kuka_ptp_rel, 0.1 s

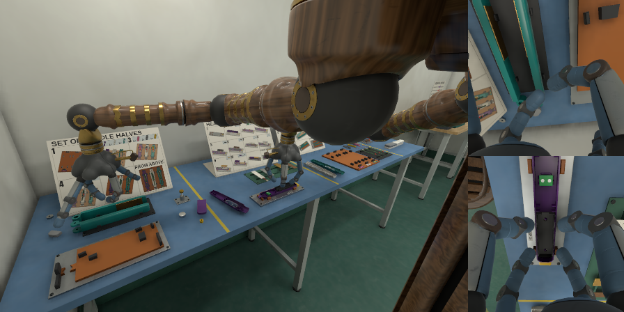R joints 37 63 -92 116 65 -100 113, 554 -58 869, 0 0 -100, 81 -59 0, 55, tips 0 -37 178, 37 0 179, 1 37 178, -38 0 178. L joints -6 78 90 92 -78 -90 -40, 599 642 914, 0 0 -100, -70 -71 0, 12, tips 0 16 163, 143 0 160, 0 -16 163, -146 0 158. Torso joints 325. Base. Camera -125 494 1339, 84 -38 -39, -40 -91 2

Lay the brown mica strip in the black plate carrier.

R: PTP_REL {A1 -0.06, A2 0.08, A3 0.24, A4 0.07, A5 0.17, A6 -0.19, A7 0.05}
R: GRIP(55.9)
